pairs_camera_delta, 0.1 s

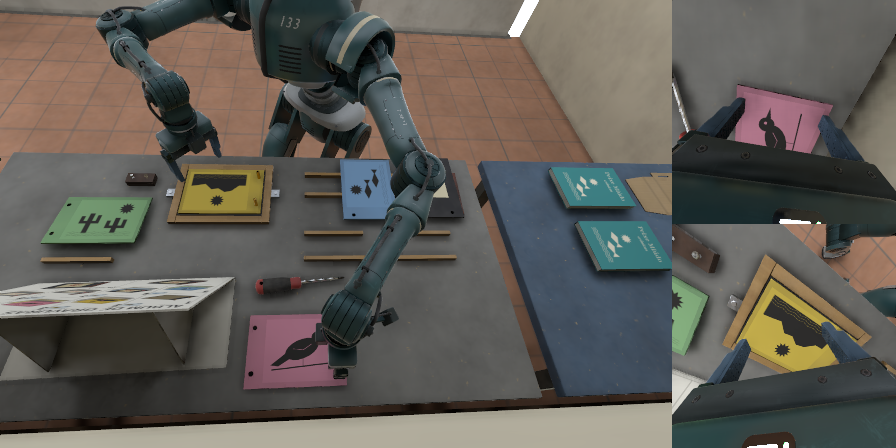R -340 -149 801, -8 51 86, 65 -62 43, 100. L 3 244 656, -6 52 85, 3 86 -52, 103. Base. Camera 1583, 7 -52 -85

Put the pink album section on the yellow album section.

R: position x=+0 y=+0 z=+0 | L: position x=-2 y=+10 z=+13 rotation rx=-0.1 ry=-0.1 rz=+0.0 | base forward=+0 left=+0 turn_left=+0.0
